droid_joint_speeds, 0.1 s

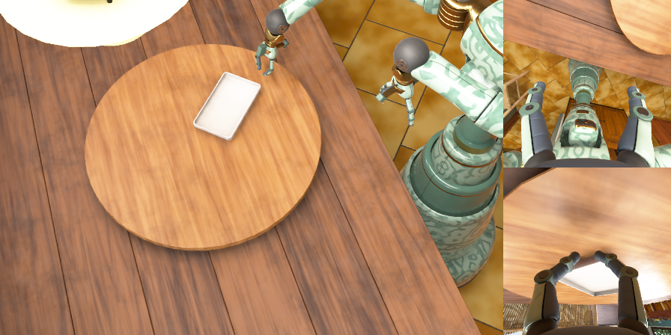R joints 88 71 -114 67 107 -42 -107, 427 -461 856, 34 4 -94, -12 99 0, 15, tips 0 -13 97, 0 13 97. L joints 130 17 -94 88 -56 97 -18, 358 -7 1184, 0 0 -100, 0 -100 0, 83, tips 0 50 96, 0 -49 97. Torso joints 392. Camera 973 507 2318, -21 -43 -88, -86 51 -4

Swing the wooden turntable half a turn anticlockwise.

[0.49, -0.30, -0.57, 0.59, -0.55, 0.18, 1.15, 0.83, 0.000, 0.000, 0.000, 0.000, 0.000, 0.000, 0.01, -0.01, 0.00, -0.01, 0.00, 0.01, 0.00, 0.00, 0.000, 0.000, 0.000, 0.000, 0.000, 0.000, -0.003]
